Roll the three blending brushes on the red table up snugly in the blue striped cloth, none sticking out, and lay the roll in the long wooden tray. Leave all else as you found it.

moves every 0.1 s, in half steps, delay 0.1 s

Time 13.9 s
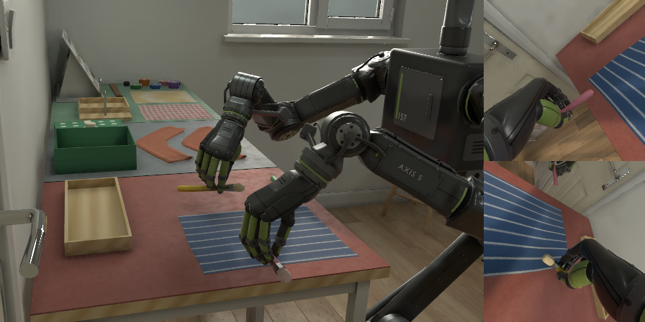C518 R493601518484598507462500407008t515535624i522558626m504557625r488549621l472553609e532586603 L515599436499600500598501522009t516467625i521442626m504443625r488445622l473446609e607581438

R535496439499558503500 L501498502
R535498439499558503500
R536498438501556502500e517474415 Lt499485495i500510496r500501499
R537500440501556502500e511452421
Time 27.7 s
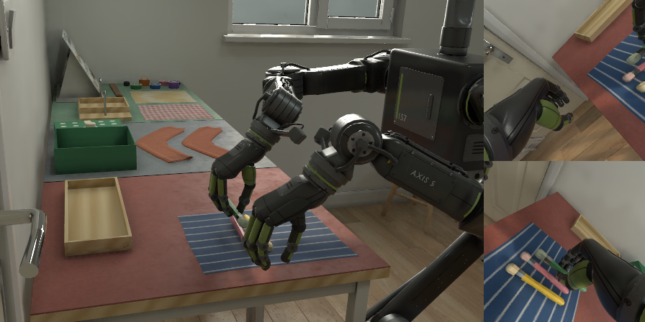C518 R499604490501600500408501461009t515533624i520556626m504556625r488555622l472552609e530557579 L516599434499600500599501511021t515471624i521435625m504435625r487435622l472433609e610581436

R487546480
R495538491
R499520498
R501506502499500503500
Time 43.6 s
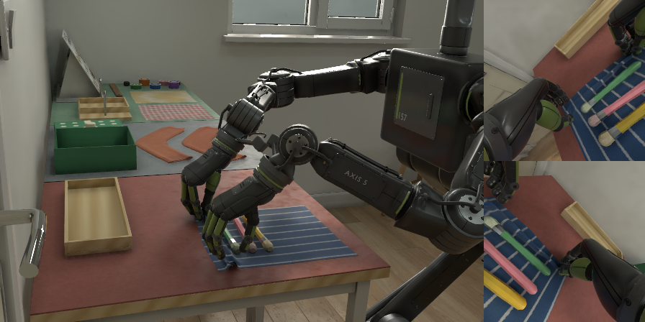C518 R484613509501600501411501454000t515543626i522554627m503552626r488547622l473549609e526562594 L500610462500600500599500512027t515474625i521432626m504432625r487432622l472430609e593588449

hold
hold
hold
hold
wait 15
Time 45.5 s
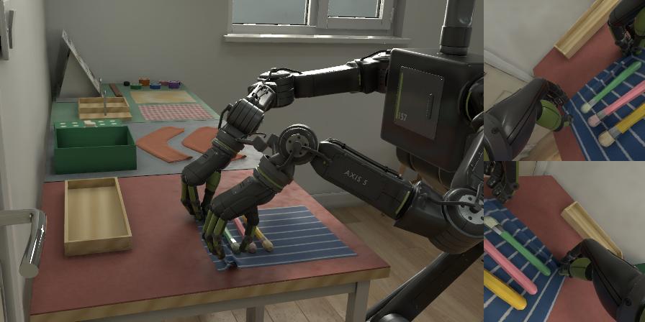C518 R484613509501600501411501454000t515543626i522554627m503552626r488547622l473549609e526562594 L500610462500600500599500512027t515474625i521432626m504432625r487432622l472430609e593588450

hold
L497510502
L492522502501500502500
L495526503e505506502
L499522503
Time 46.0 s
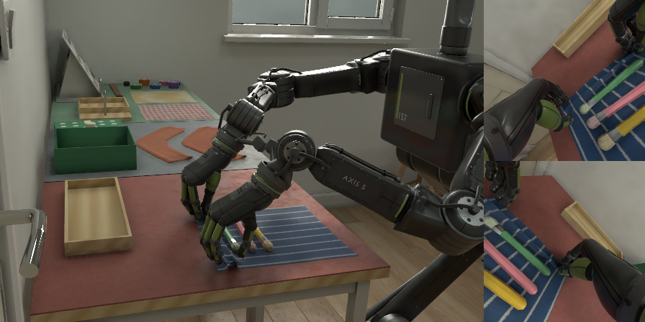C518 R484613509501600501411501454000t515543626i522554627m503552626r488547622l473549609e526562594 L499614462500600500599500512027t515474625i521432626m504432625r487432622l472430609e593589450

L503514501
hold
hold
hold
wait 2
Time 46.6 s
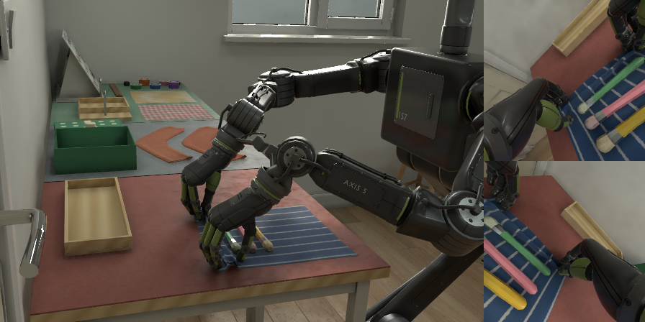C518 R484613509501600501411501454000t515543626i522554627m503552626r488547622l473549609e526562594 L499615462499600500599501512027t515474624i521432626m504432625r487432622l472430609e594589450

L504506503t500496500i500504500m500504500r501505499l500503500
L506508503t500494500i500505500m500505500r501506500l500505500
L509508504i500506500m500505500r500506500l500505500
L508508502t500495500i500506500m500505500r500505500l500505500
L506508503t501495500i500506500m500505500r500506500l500505500
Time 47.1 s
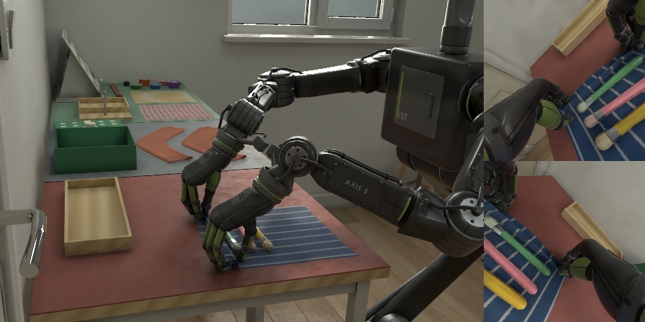C518 R484613509501600501411501454000t515543626i522554627m503552626r488547622l473549609e526562594 L500615462499600500599501512018t514470625i521437626m504437625r488438622l472434609e594590450

L506508503t501495500i500506500m500505500r500506500l500505500
L508508502t501494500i500506500m500505500r500506500l500505500
L508508502t501494500i500506500m500505500r500506500l500505500
L508508502t501494500i500507500m500505500r500506500l500505500
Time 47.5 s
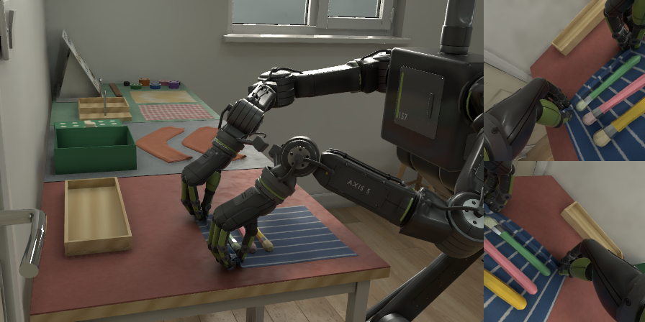C518 R484613509501600501411501454000t515543626i522554627m503552626r488547622l473549609e526562594 L501615462499600500599501512007t514466625i521444626m504443625r488445622l472440609e595590449

L508508502t501494500i500507499m500505500r500506500l501505500
L508508502t501493500i500506498m500506500l501505500
L506510503t501493499m500506499l500505500
L506510503t501495498m500502499l500504500
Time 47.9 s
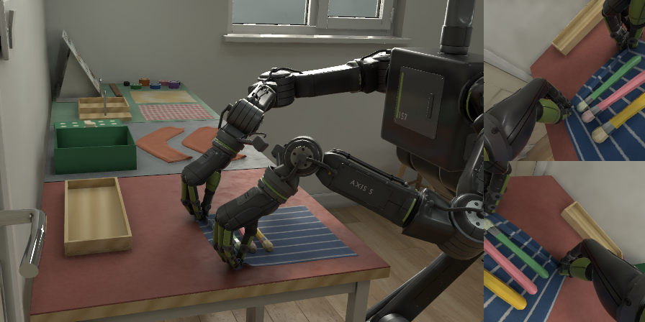C518 R484613509501600501411501454000t515543626i522554627m503552626r488547622l473549609e526562594 L502615463499600500599501512000t514461626i522448626m504448626r487452622l473447609e596590449

L505510502t502489496i498508497m501503498l500503500
Lt502483494i498510496m501505497
Lt502481494i498511496
hold
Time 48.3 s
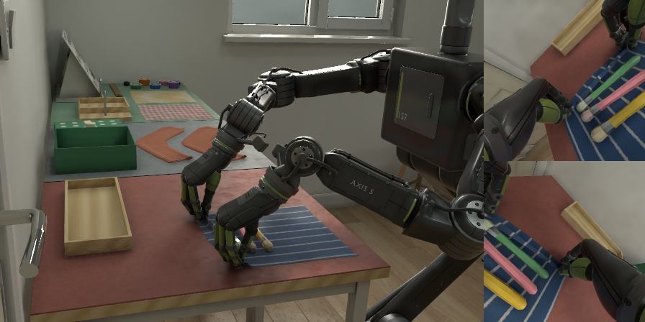C518 R484613509501600501411501454000t515543626i522554627m503552626r488547622l473549609e526562594 L502615463499600500599501512000t514461625i521449626m504448626r488453622l472451609e596590449

hold
Lt503482493
Li499511496
hold
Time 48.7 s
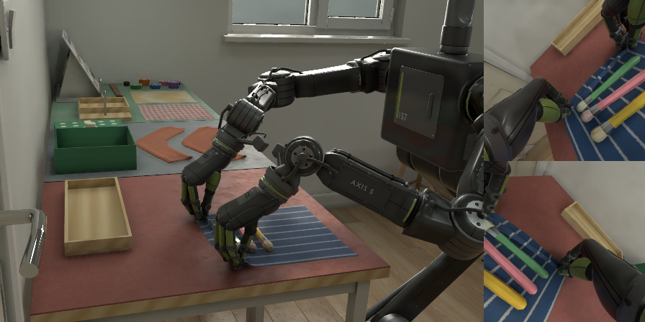C518 R484613509501600501411501454000t515543626i522554627m503552626r488547622l473549609e526562594 L502615463499600500599501512000t514460625i521449626m504448626r488453622l472451609e596590449

hold
hold
hold
hold
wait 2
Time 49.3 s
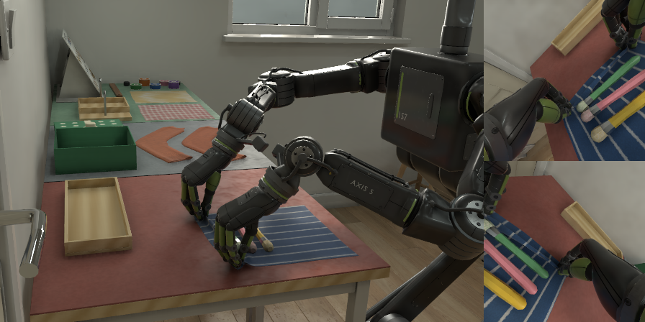C518 R484613509501600501411501454000t515543626i522554627m503552626r488547622l473549609e526562594 L502615463499600500599501512000t514461625i522449626m504448626r488453622l472451609e596590449

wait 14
R502494503 L503496501
R505480504 L502482503
R512466505 L507468505
R522458511 L517460509
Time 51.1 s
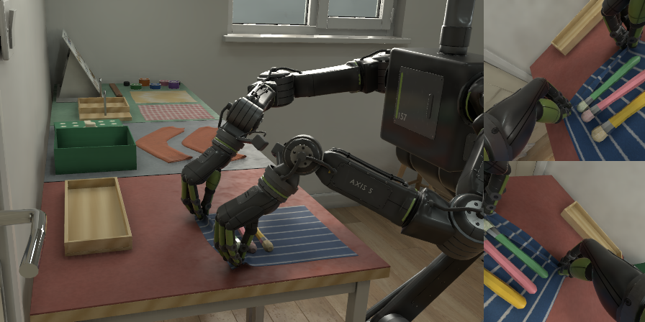C518 R484612509502600502411502454000t515543626i522554627m503552626r488547622l473549609e526561594 L502614463500600500599500512000t514461625i522449626m504448626r488453622l472451609e596590449

R529456511 L525460509
R531462510 L525464509
R520476507 L516478505
hold
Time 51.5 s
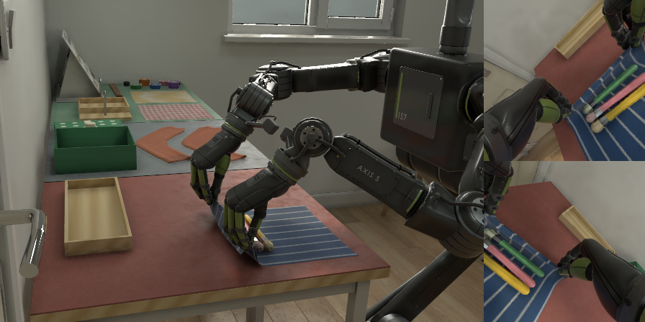C518 R489604511501600501411502454000t515543626i522554627m503552626r488547622l473549609e525558598 L506607464499600500599501512000t514461625i522449626m504448626r488453622l472451609e597588447

hold
hold
hold
hold
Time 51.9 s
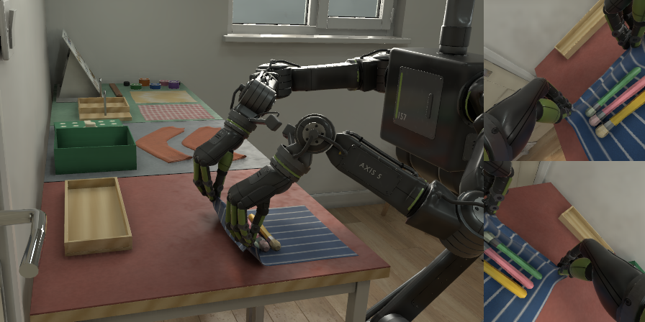C518 R490603511502600502411502454000t515543626i522554627m503552626r488547622l473549609e525557598 L507606464500600500599500512000t514461625i522449626m504448626r488453622l472451609e597588446

hold
hold
hold
hold
hold
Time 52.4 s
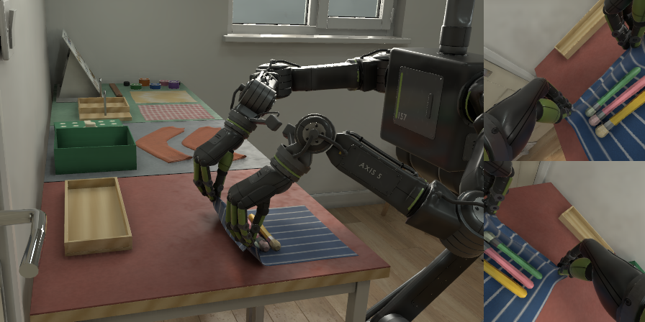C518 R490603511502600502411502454000t515543626i522554627m503552626r488547622l473549609e525557598 L507606464500600500599500512000t514461625i522449626m504448626r488453622l472451609e597588446

hold
hold
hold
hold
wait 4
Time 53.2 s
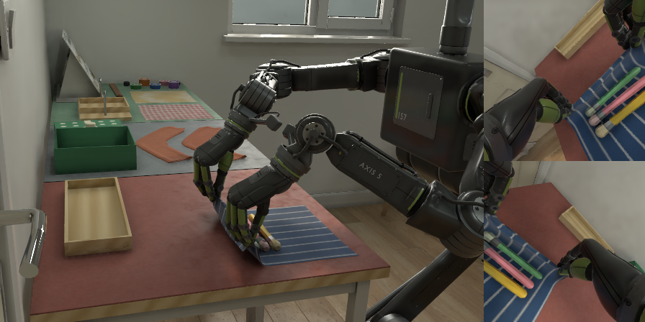C518 R490603511502600502411502454000t515543626i522554627m503552626r488547622l473549609e525557598 L507606464500600500599500512000t514461625i522449626m504448626r488453622l472451609e597588446

hold
hold
hold
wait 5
R528498509495500507500 L521496509499500510500
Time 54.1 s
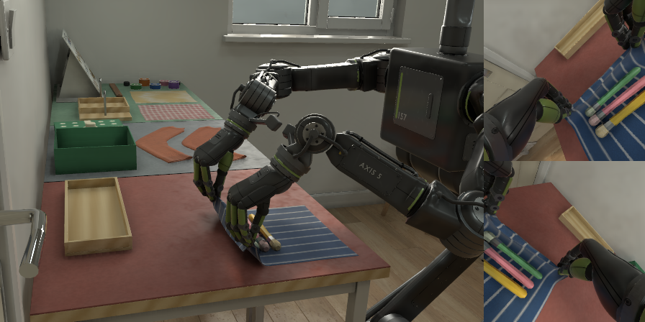C518 R490603511502600502411502454000t515543626i522554627m503552626r488547622l473549609e525557598 L507606464500600500599500512000t514461625i522449626m504448626r488453622l472451609e597588446

R555500517492500514500e496506539 L541496516497500520500
R565504521489500518500e497510536 L548500517496500521500
R559506520491502517500e499512531 L543508515496500518500
R553516516493500516500e501518518 L536518512499500514500
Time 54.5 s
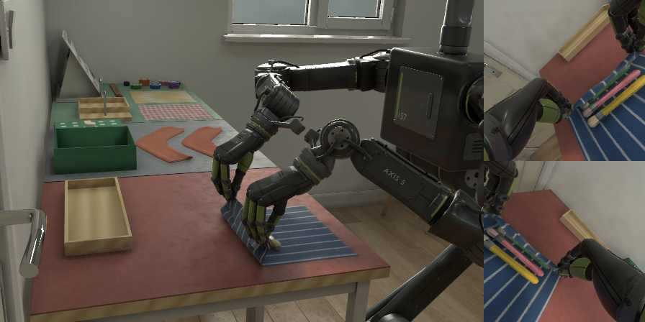C518 R501604514491599495411490455000t515543626i522554627m503552626r488547622l473549609e524559604 L514606467487599498598513512000t514461625i522449626m504448626r488453622l472451609e607591443

R547524515493500516500e502522512 L531522510499500514500
R543528515492500514500 L531524510499500514500
R538526515492500514500 L529522511498500513500
R525516509 L518512508
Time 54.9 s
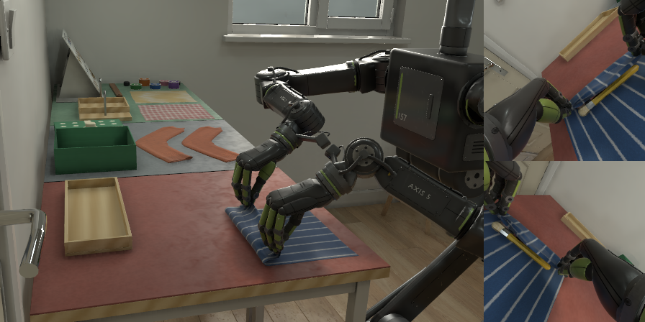C518 R510609516480597489413477456000t515543626i522554627m503552626r488547622l473549609e524563608 L520611469476597497596524512000t514460625i522449626m504448626r488453622l472451609e618595442

R509506504499500503500
L501498502
hold
hold
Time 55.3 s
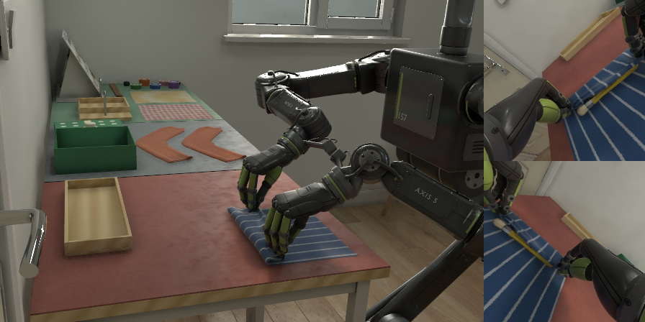C518 R511611517477597489414474457000t515543626i522554627m503552626r488547622l473549609e525566609 L522612470475597497596526512000t514460625i522449626m504448626r488453622l472451609e622596441

hold
hold
hold
hold
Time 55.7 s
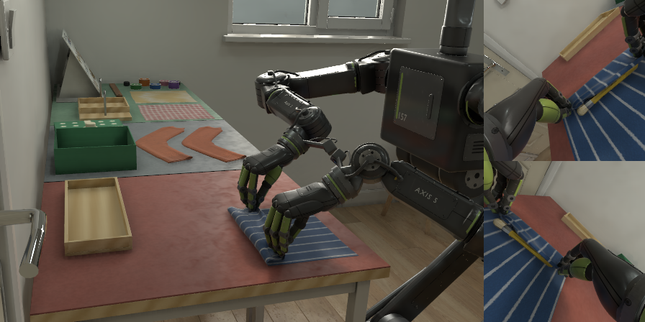C518 R512611517477597489414475456000t515543626i522554627m503552626r488547622l473549609e525566609 L522612470475597497596526512000t514460625i522449626m504448626r488453622l472451609e622596441

hold
hold
hold
hold
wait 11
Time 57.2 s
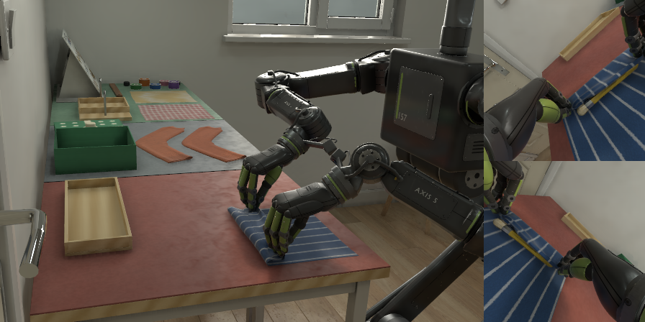C518 R512611517477597489414475456000t515543626i522554627m503552626r488547622l473549609e525566609 L522612470475597497596526512000t514460625i522449626m504448626r488453622l472451609e622596441

hold
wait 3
R505492502 L506492503
R509490504 L512486505
R512494505 L517486506
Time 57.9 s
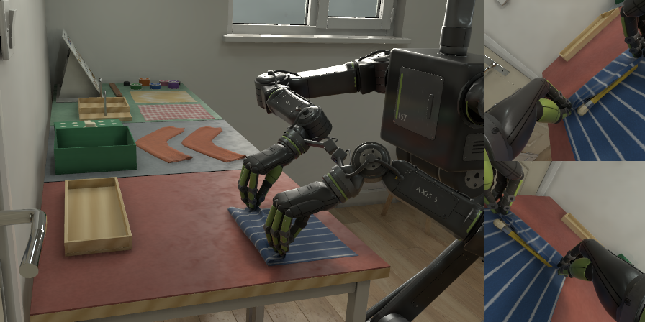C518 R512610517477597489414474456000t515543626i522554627m503552626r488547622l473549609e525566608 L522611470475597497596526512000t514460625i522449626m504448626r488453622l472451609e622596441

R510500506 L517492506
L516502507
R504500503 L515508506
hold
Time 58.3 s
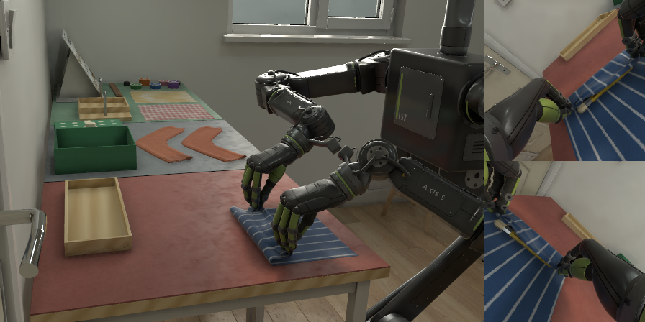C518 R514610518477597489414474456000t515543626i522554627m503552626r488547622l473549609e525566609 L526611471475597497596526512000t514460625i522449626m504448626r488453622l472451609e624596440

L504500503
hold
hold
hold
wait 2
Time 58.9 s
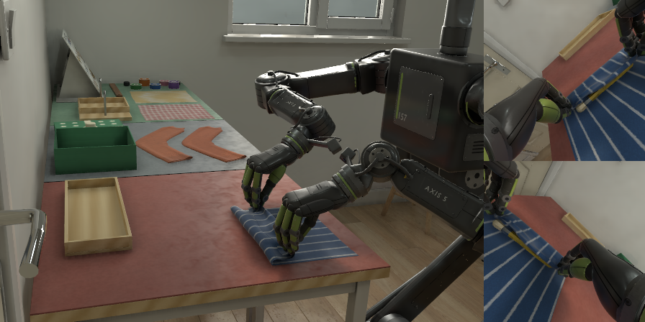C518 R514610518477597489414475456000t515543626i522554627m503552626r488547622l473549609e525566608 L527612471475597497596525512000t514460625i522449626m504448626r488453622l472451609e625596440

hold
hold
hold
hold
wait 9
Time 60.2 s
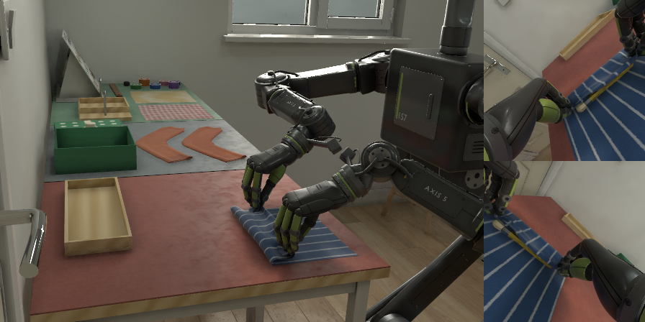C518 R514610518477597489414475456000t515543626i522554627m503552626r488547622l473549609e525566608 L527612471475597497596526512000t514460625i522449626m504448626r488453622l472451609e625596440

hold
hold
hold
hold
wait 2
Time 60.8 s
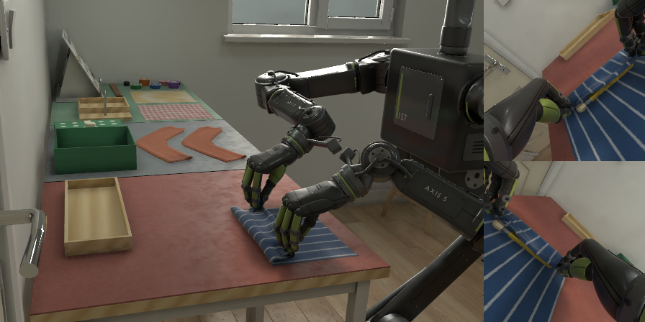C518 R514610518477597489414475456000t515543626i522554627m503552626r488547622l473549609e525566608 L527612471475597497596525512000t514460625i522449626m504448626r488453622l472451609e625596440

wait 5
Rt501516495i499491497m501496498r500503500l499502500 Lt502485495i499508497m500503498r500498500l500498500
Rt500501499i499501499m501505499r499511501l498509501 Lt501497498i499497500m500495499r499489501l499491501
Rt500488500i499512500m501512500r500515500l499518501 Lt501510499i499486500m500488500r500485500l499480501
Rt501486499i499510499m500512499r500516501l500519500 Lt501513500i499484501m500488500r500484500l500484500
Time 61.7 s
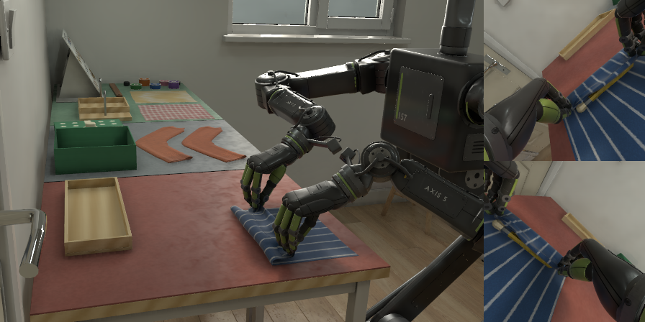C518 R514610518477597489414475456000t514543626i521556626m504555625r487554622l471554610e525566608 L527612471475597497596526512000t514461625i521449626m504446625r487446622l472446610e625596440

Rt500483499i500512499m500511500r501508499l501512499 Lt501514500i500484499m500489500r501490499l501492499
Rt500491499i500505499r500507499l501505499 Lt500507500i500493499m500494500r500494499l501495499
hold
Rr500503500 Lr500498500
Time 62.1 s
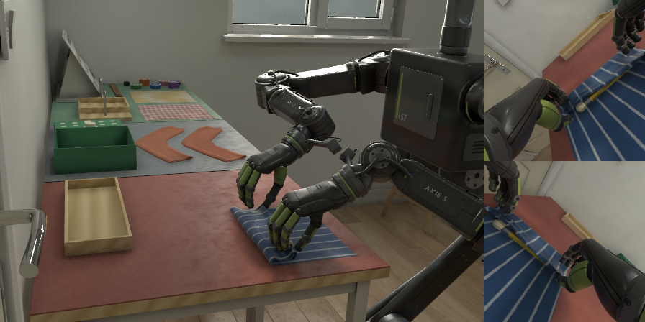C518 R514610518477597489414475456026t515527624i521568625m504568625r488566621l472570609e525566608 L527612471475597497596525512026t515474624i521432626m504433625r488433621l472431609e625596440

hold
hold
R501482502501500497500m500499500 L501482502501500497500
R501458502504500491500 L501458502501500490500
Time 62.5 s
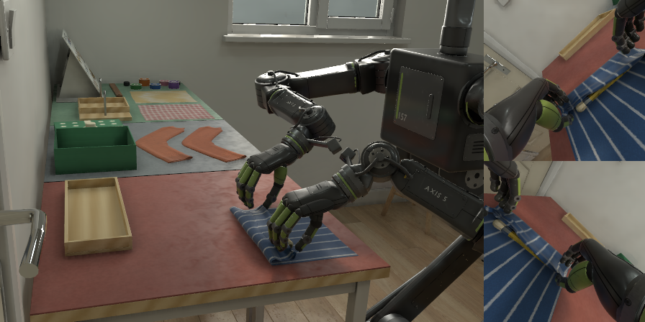C518 R514610518478597489414475456027t515526624i521568625m504568625r488568621l472570609e525566608 L527612471475597497596525512027t515474624i521433625m504432625r488432621l472430609e625596440

R513452507506500485500e495464498 L515454506501500486500
R535468513506498485500e496470497 L535470513503500485500
R558488518507498487500 L559488520503500485500e515478485
R575504524508500486500 L577504523502500483500
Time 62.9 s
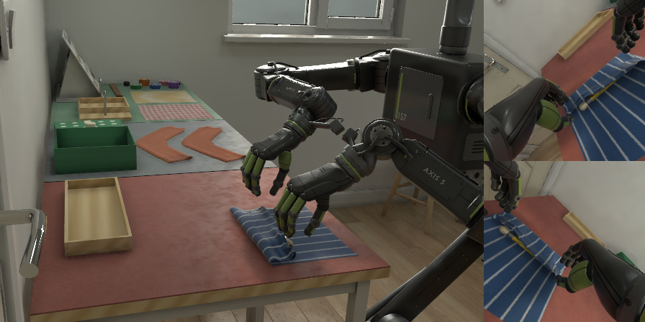C518 R519603519487599493412485455027t515526624i521568625m504567625r488568621l472570609e524560608 L532604473485599499598515512027t515474624i521433625m504432625r488432621l472430609e621592439

R585510528508500486500 L585514526502500483500
R587514529507500484500 L586518527503500485500
R563510522505500488500 L563512522500500488500
R529504511 L529504511
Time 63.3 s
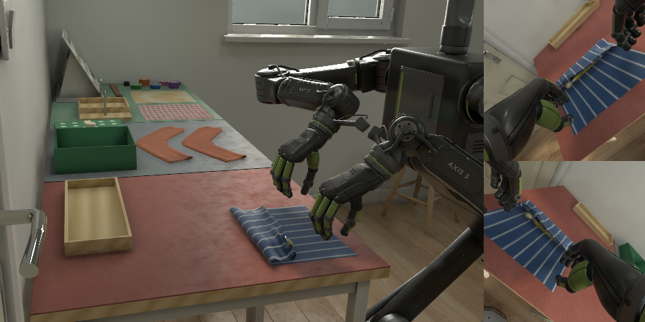C518 R537605525497600498411496454027t515526624i521568625m504567625r488568621l472570609e524562606 L550608478496600500599504513027t515474624i521433625m504432625r488432621l472430609e630588435

hold
hold
hold
R500500500 L501500502
